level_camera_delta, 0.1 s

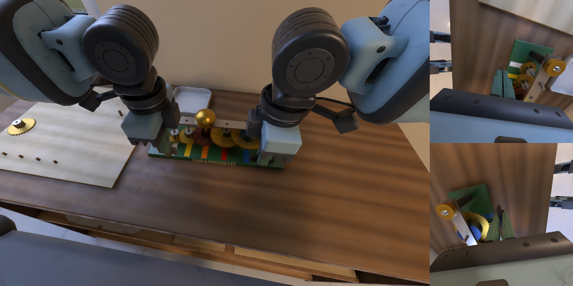R 98 300 195, 0 100 0, -12 0 -99, 7. L -108 305 227, 1 100 1, 12 -1 99, 1. Base. Head 9 52. Camera 1195, 0 79 61, 100 0 0

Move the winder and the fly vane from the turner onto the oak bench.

R502540484500500500494 L499538479499500500499 B500500500 E499500
